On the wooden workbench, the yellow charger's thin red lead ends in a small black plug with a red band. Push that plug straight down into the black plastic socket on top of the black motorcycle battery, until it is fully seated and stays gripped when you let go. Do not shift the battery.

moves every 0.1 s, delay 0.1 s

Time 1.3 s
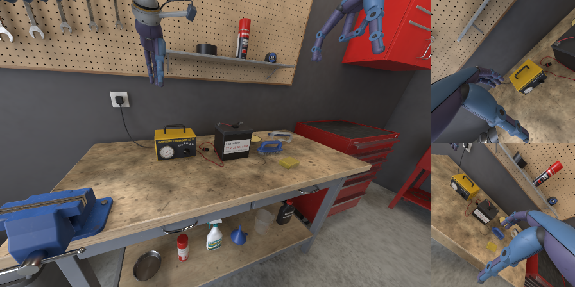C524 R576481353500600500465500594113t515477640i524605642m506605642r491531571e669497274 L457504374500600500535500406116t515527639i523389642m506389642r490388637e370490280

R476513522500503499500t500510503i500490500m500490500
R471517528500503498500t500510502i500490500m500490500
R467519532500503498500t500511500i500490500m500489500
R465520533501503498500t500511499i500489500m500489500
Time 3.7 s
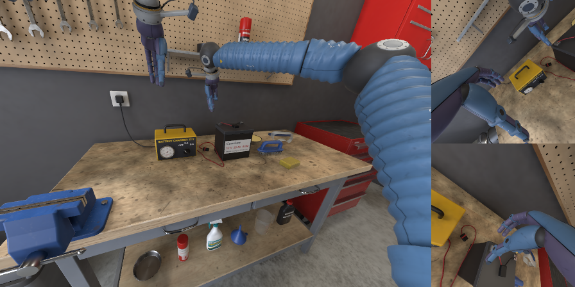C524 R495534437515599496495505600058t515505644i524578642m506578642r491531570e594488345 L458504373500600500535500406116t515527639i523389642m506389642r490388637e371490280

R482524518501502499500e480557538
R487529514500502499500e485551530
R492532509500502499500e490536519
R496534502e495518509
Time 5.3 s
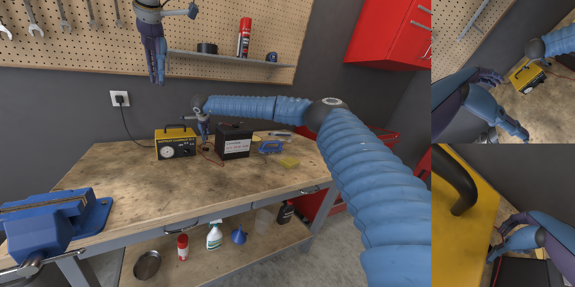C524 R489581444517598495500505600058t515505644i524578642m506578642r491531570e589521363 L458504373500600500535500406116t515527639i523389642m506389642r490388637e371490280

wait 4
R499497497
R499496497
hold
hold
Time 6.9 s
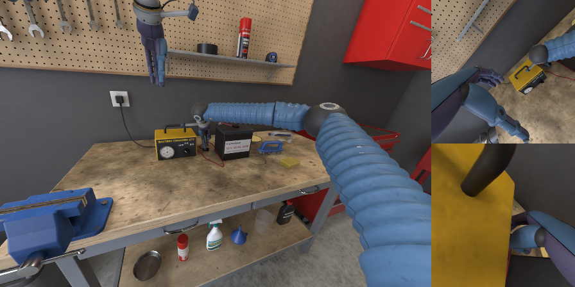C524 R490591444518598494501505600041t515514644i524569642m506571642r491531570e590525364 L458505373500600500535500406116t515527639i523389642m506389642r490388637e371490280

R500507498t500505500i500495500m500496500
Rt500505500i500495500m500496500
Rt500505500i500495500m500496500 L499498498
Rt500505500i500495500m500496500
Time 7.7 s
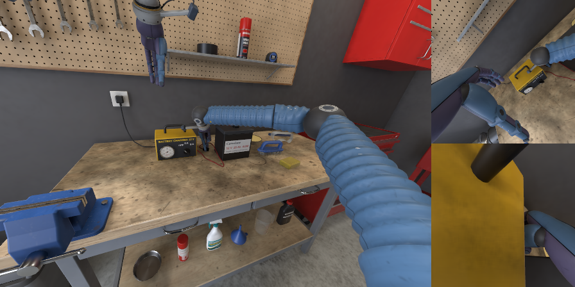C524 R491594444518598495501505600024t515522644i524562643m506561643r491531570e591526364 L458504373500600500535500406116t515527639i523389642m506389642r490388637e371490280

Rm500498500
Rt501510500i499495498m500497498r500501499
Rt501520500i499491497m500493496r500500496
Rt501527499i498488496m500489494r500500496
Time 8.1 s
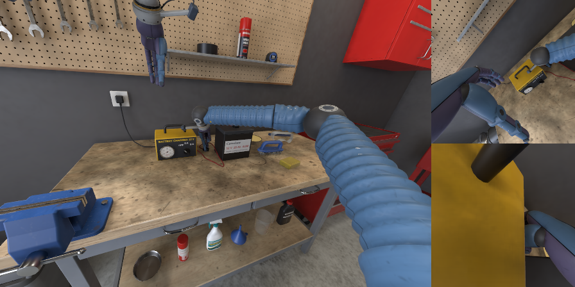C524 R491594444518598495501505600023t515522644i524561642m506559643r491531570e591526364 L458504373500600500535500406116t515527639i523389642m506389642r490388637e371490280

R499496499r500501496
R499493499i498487496m499487494r500501496
R499486499500500501500t502523498
R499478499r500501497
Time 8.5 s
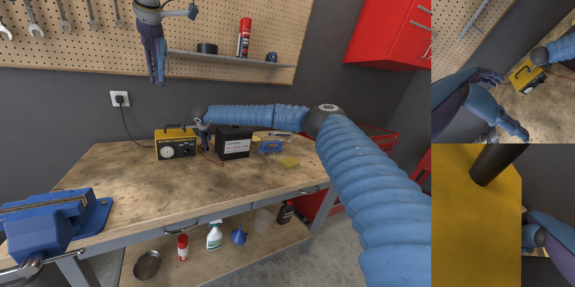C524 R490592444518598494501505600019t514526645i524561642m506559642r491532564e591526364 L458504373500600500535500406116t515527639i523389642m506389642r490388637e371490280

R499469499500500502500r500501497e498495499
R498461499500500502500e499494498
R499456499501500502500t503524498r500501497
R498453499501499503500
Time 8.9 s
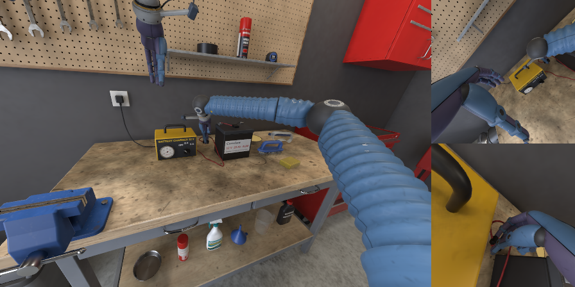C524 R490582444515599494501506600019t514525645i524560642m506559642r491533561e591522363 L458504373500600500535500406116t515527639i523389642m506389642r490388637e371490280

R499455499500499504500e498489497
R501456499500499505500r500502499e500493498
R504461498500499507500e506496497
R507464497500499509500e514499495
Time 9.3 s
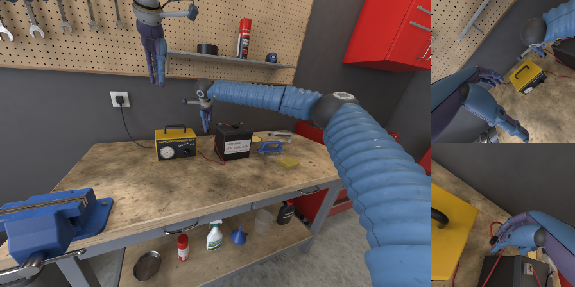C524 R490562444509599495499505600019t514525645i524560642m506559642r491535558e593516360 L458505373500600500535500406116t515527639i523389642m506389642r490388637e371490280

R511468497500498512500
R515472496500498515500
R517476495499497518500e534504489
R518477495499497519500e535501486
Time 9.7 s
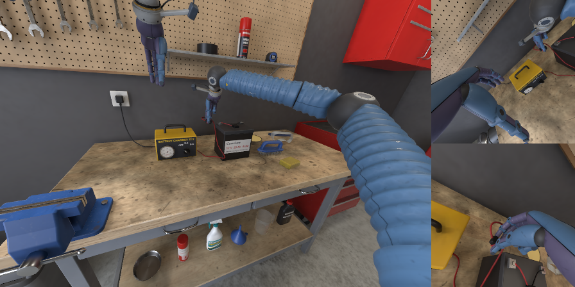C524 R494550443490599495496505600019t514525645i524560642m506559642r491536558e603515357 L458504373500600500535500406116t515527639i523389642m506389642r490388637e371490280

R518477495500497519500e534498484
R518481494500498518500e533506486
R519484494500498518500e534513487
R521489495499497519500e534515486
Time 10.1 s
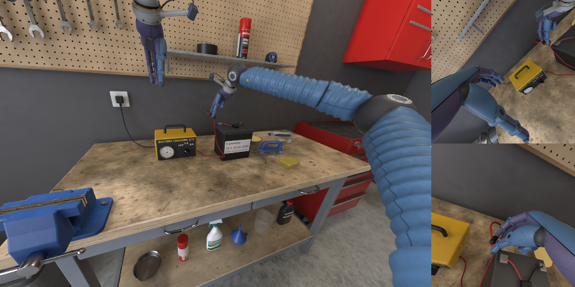C524 R500541441464593493490503599019t514525645i524560642m506559642r491536558e618515350 L457504373500600500535500406116t515527639i523389642m506389642r490388637e371490280

R522491495499497519500e534517485
R523496494500497519500e533521486
R523499494500497519500e533521484
R523501493500497519500e531519483
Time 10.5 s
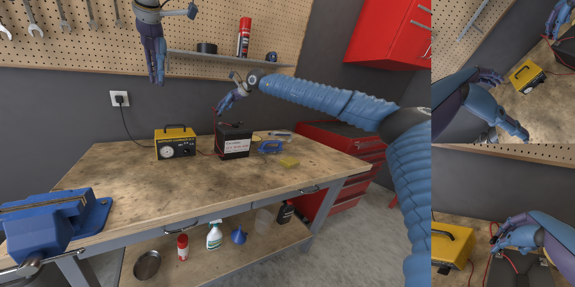C524 R508539440441580491486501599019t514525645i524560642m506559642r491536558e633522343 L457504373500600500535500406116t515527639i523389642m506389642r490388637e371490280

R523501494500497519500e528520484
R522502494499497519500e526520484
R522502494499497518500e524522485
R522502494500497518500e522524486
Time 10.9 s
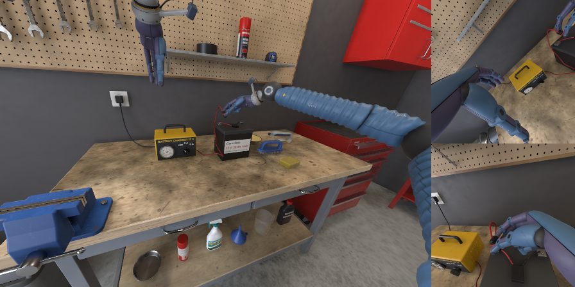C524 R517539437422561487482497598019t514525645i524560642m506559642r491536558e646529335 L457504373500600500535500406116t515527639i523389642m506389642r490388637e370490280

R522502494500497519500e521526486
R522503494499498519500e519528487
R521503494499498518500e516527489
R519504494500497516500e513527491
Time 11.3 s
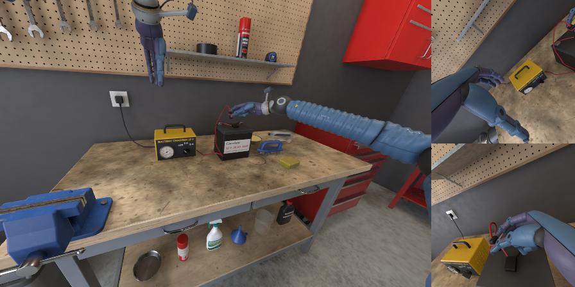C524 R525540435409538484480492598019t514525645i524560642m506559642r491536558e655539328 L457504373500600500535500406116t515527639i523389642m506389642r490388637e370490280

R515504495500498514500e509523494
R511505496500498511500e506518496
R506503497500499507500e503511498
R503502498e500506501
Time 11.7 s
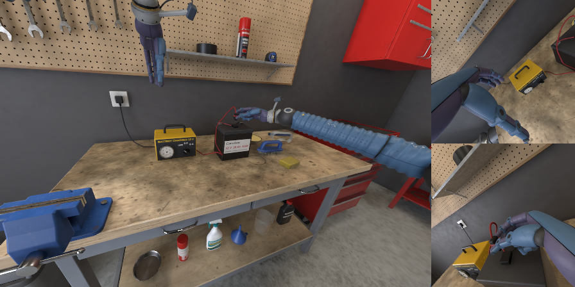C524 R531541434404522482479489597019t514525645i524560642m506559642r491536558e660548324 L457504373500600500535500406116t515527639i523389642m506389642r490388637e370490280

R500501498500500501500e499502501
Rt503524498m500488495
hold
R500498498
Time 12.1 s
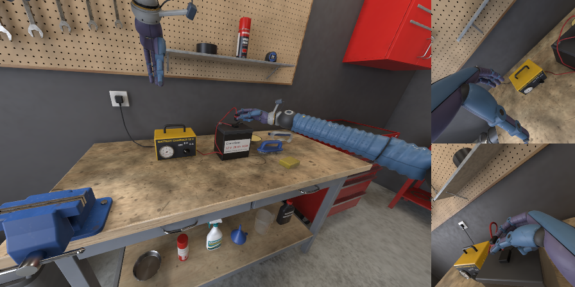C524 R532542434404520481479488597019t514525644i524560643m506559643r491536558e661549323 L457504373500600500535500406116t515527639i523389642m506389642r490388637e370490280

hold
hold
hold
R499500497499504501500
R498502496498507502500
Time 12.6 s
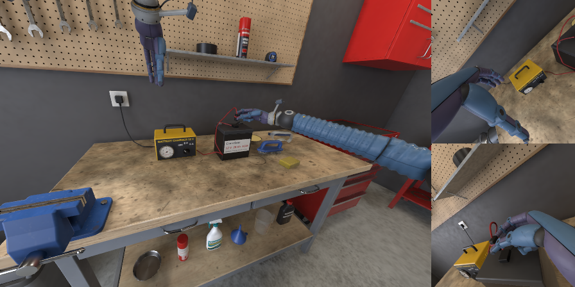C524 R532543434404519482479488597019t515526644i524561643m507559643r491536558e661549323 L457504373500600500535500406116t515527639i523389642m506389642r490388637e370490280

R499502495498509502500
R499503495499509501500
R499504496499506501500
R498506498
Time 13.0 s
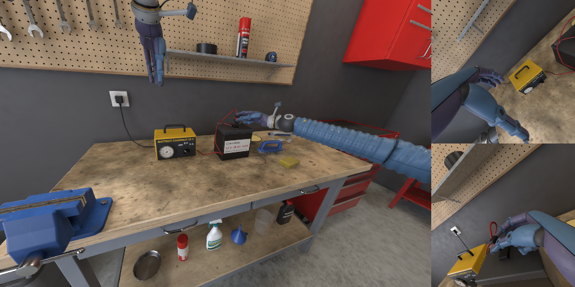C524 R531545433402517493491490599019t515526644i524561643m507559643r491536558e664548320 L457504373500600500535500406116t515527639i523389642m506389642r490388637e370490280

R499507499
R500505499
R500502498
R499503498
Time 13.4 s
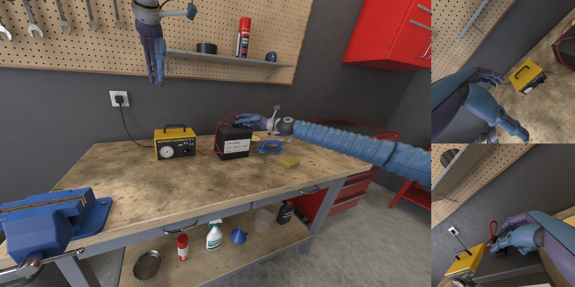C524 R531548433401516494492491599019t515526644i524561643m507559643r491536558e664549319 L457504373500600500535500406116t515527639i523389642m506389642r490388637e370490280

R499503498500500499500
hold
hold
hold
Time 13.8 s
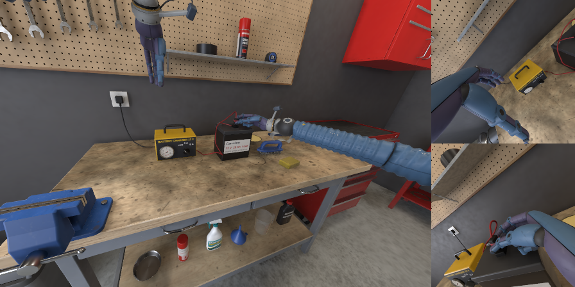C524 R531548434402516494492490599019t516526644i524561643m507559643r491536558e664549320 L457504374500600500535500406116t515527639i523389642m506389642r490388637e370490280

hold
R499504498t502534496i496481492m498482491
R499507498t502537495i496480491m498481490
R498510498
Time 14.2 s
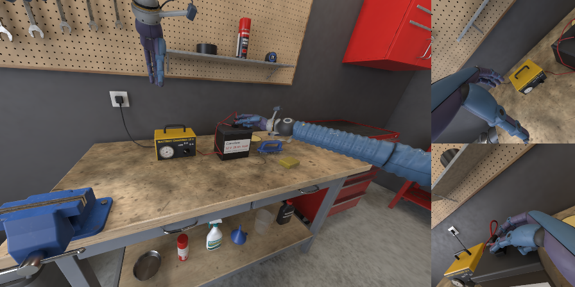C524 R532549434401516494492490599018t517527645i524561643m506559643r491536558e664550320 L457504374500600500535500406116t515527639i523389642m506389642r490388637e370490280

R498512499t501538494i497481492
hold
R498510499499500499500
R498507499
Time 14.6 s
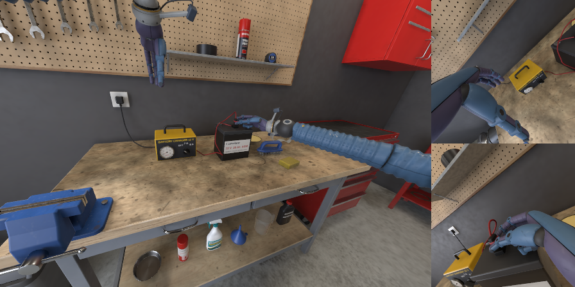C524 R532549434401516494493489599018t519528645i524561643m506559643r491536558e664551321 L457504374500600500535500406116t515527639i523389642m506389642r490388637e370491281

R498503499
R498500499
R498498499
R498498499
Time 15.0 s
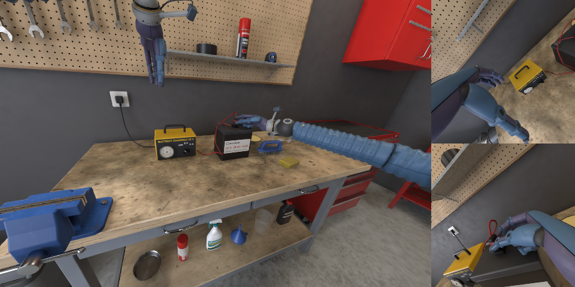C524 R532549434401516494493490599018t518527645i524561642m505559643r491536558e664550320 L457504374500600500535500406116t515527639i523389642m506389642r490388637e370490280

hold
hold
hold
R498497499t501534495i498482493m500483491
R498496499t501527497i498485495m501486493
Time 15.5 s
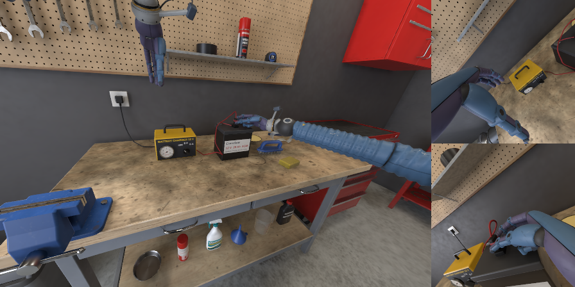C524 R531549433402516494493490599018t517527645i523561642m505559643r491536558e664550320 L457504374500600500535500406116t515527639i523389642m506389642r490388637e370490280

R499495499t501522498i498488495m501488494
R499494498t501519499i498490496m500490495
Rt501517499i499491497m500491496
Rt501516500i499492498
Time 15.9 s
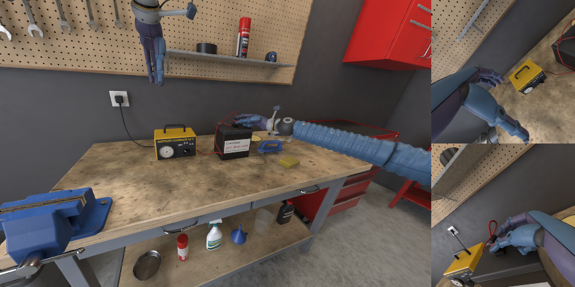C524 R531548433402517494493491599019t517526645i524560642m506559643r491536558e664549319 L457504373500600500535500406116t515527639i523389642m506389642r490388637e370490280

Rt502514500i499493498m500492497
R498495498t502514500m500493497
Rt502513500
Rt501507500i500497499m500497499
Rt500501500i501500500m500499500
R499496498t501500500i500501500m500501500
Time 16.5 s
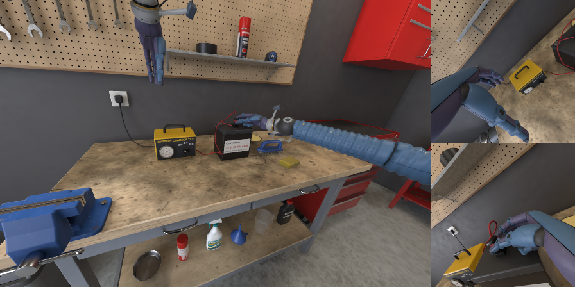C524 R531548433402517494493491599021t516524645i524561643m506559643r491536558e664549319 L457504373500600500535500406116t515527639i523389642m506389642r490388637e370490279

Rt501500500
Rt501500500i499501499m500501499
Rt500499501i500501500m500501500
R499498498t500495500i500505500m500505500r500500501
Rt500490500i500507500m500508500r500498505
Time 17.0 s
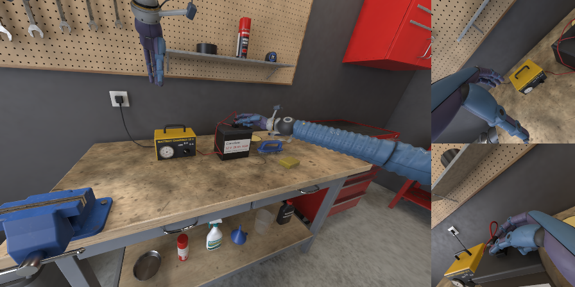C524 R531548433402517494493490599024t516523645i523563642m506561643r491536558e664549320 L457504373500600500535500406116t515527639i523389642m506389642r490388637e370490280

Rt499488499i500509500m500510500r501496508
Rt499490499i500508500m500509500r500496508
Rm500506499r500498506
Rr500500504
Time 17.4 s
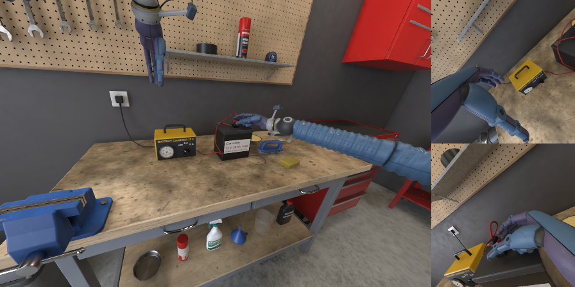C524 R531548433402517494493491599047t515510644i523573643m506572643r491532566e664549319 L457504373500600500535500406116t515527639i523389642m506389642r490388637e370490280

hold
Rr500500501
R500497498
R502497499
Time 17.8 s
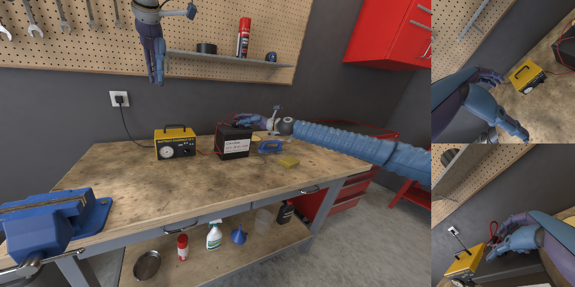C524 R531548433402517494493491599052t515508644i523575643m506575642r491532570e664549319 L457504373500600500535500406116t515527639i523389642m506389642r490388637e370490280

R506496499
R511495499
R517493499
R522490499
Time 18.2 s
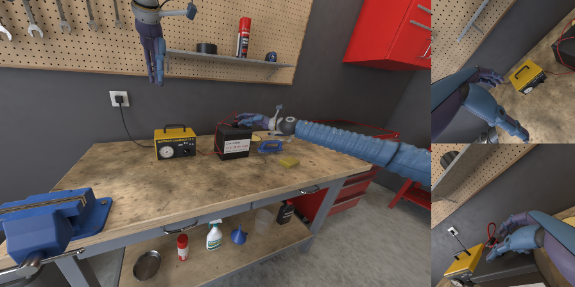C524 R534547433402517494493491599052t515508644i523575643m506575642r491532570e665549318 L457504373500600500535500406116t515527639i523389642m506389642r490388637e370490280

R527487500
R530484500
R531483500
R529483500
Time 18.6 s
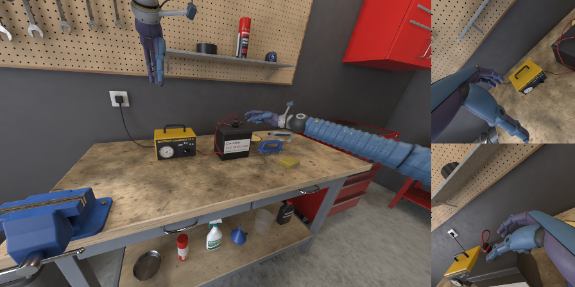C524 R545543434402517494493491599052t515508644i523575643m506575642r491532570e668551314 L457504373500600500535500406116t515527639i523389642m506389642r490388637e370490280

R523486500
R516489500
R508492499
hold
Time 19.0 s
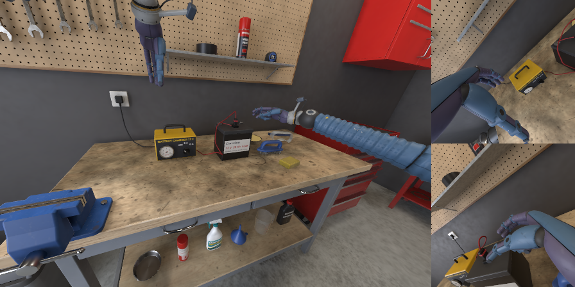C524 R555538435402517494493491599052t515508644i523575643m506575642r491532570e671551310 L457504373500600500535500406116t515527639i523389642m506389642r490388637e370490280

hold
R499498498
hold
hold
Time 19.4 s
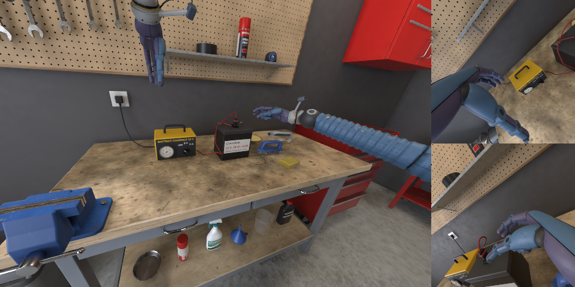C524 R556538435402517494493491599052t515508644i523575643m506575642r491532570e671551310 L457504373500600500535500406116t515527639i523389642m506389642r490388637e370490280

hold
hold
hold
hold
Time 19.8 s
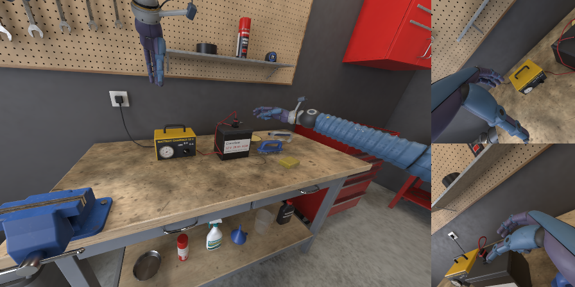C524 R556538435402517494493491599052t515508644i523575643m506575642r491532570e671551310 L457504373500600500535500406116t515527639i523389642m506389642r490388637e370490280

done
